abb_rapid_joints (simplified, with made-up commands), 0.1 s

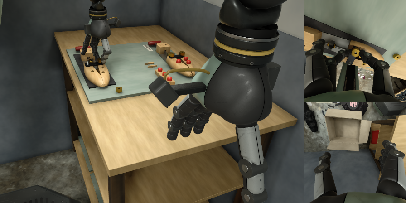R joints 6 120 -20 106 -68 25 14, 375 -571 220, 0 0 -100, 0 100 0, 126, tips 0 -75 145, 23 74 147, 0 74 147, -23 74 147. L joints 109 29 -125 127 -60 -2 -70, 406 144 69, 1 -1 -100, 32 -95 1, 14, tips 0 18 144, 23 -79 145, 0 -14 145, -23 -86 142. Torso joints 746. Base. Camera 181 -767 467, 38 76 -53, 91 -41 6
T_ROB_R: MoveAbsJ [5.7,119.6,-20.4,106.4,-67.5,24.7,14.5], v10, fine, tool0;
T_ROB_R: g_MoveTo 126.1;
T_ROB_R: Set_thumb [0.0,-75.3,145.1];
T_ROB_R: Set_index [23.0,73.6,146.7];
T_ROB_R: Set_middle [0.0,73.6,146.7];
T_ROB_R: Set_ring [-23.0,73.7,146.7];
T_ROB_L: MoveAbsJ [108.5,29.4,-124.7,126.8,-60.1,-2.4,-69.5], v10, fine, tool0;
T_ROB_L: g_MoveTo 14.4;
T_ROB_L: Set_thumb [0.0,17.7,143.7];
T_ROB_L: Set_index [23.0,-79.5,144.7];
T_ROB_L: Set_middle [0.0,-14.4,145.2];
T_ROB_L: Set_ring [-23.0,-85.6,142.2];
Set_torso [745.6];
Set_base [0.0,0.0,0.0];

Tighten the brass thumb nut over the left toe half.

T_ROB_R: MoveAbsJ [5.8,119.7,-20.5,106.4,-67.5,24.7,14.5], v20, fine, tool0;
T_ROB_L: MoveAbsJ [109.5,29.2,-125.7,126.7,-59.1,-1.6,-92.8], v40, fine, tool0;
T_ROB_L: g_MoveTo 0.5;
T_ROB_L: Set_thumb [0.0,-10.6,128.5];
T_ROB_L: Set_index [23.0,-79.1,144.9];
T_ROB_L: Set_middle [0.0,26.0,117.8];
T_ROB_L: Set_ring [-23.0,-89.0,139.8];
Set_base [0.1,0.1,0.0];
